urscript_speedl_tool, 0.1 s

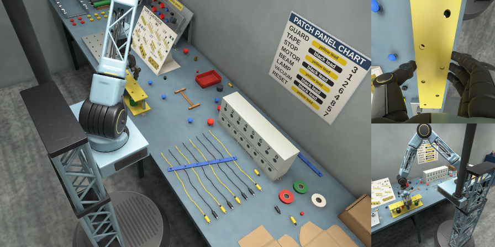R -275 1107 1274, 0 100 0, -85 0 -53, 75, tips 0 -51 176, 30 47 178, 0 47 178, -30 47 178. Base. Camera 1228, 5 76 65, 100 -6 0

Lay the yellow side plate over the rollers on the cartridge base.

speedl(in_tool([-0.004, 0.001, 0.022, 0.00, 0.00, 0.00]), a=5)
rq_move(155)
set_thumb([0.000, 0.000, 0.000])
set_index([0.000, 0.000, 0.000])
set_middle([0.000, 0.000, 0.000])
set_ring([0.000, 0.000, 0.000])
set_base([0.000, 0.000, 0.00])
